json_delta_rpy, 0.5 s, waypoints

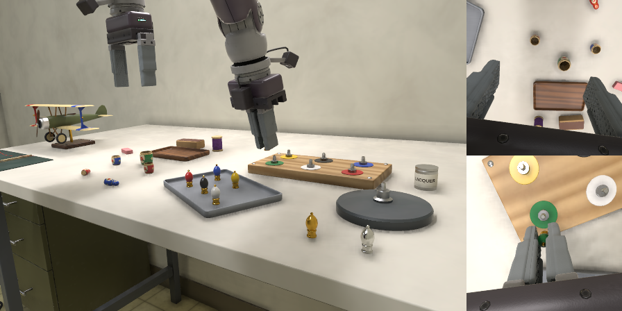R 620 10 65, 25 -1 -97, -6 -100 0, 11. L 485 235 188, 0 0 -100, 0 100 0, 94. Camera 103 -427 188, 68 70 -21, 71 -71 -4

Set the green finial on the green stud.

{"right": {"position": {"x": 18.5, "y": -1.9, "z": -10.4}, "rotation": {"roll": 0.0, "pitch": -0.1, "yaw": 0.0}, "grip": 0.00}, "left": {"position": {"x": 0.3, "y": -1.0, "z": 0.0}}}
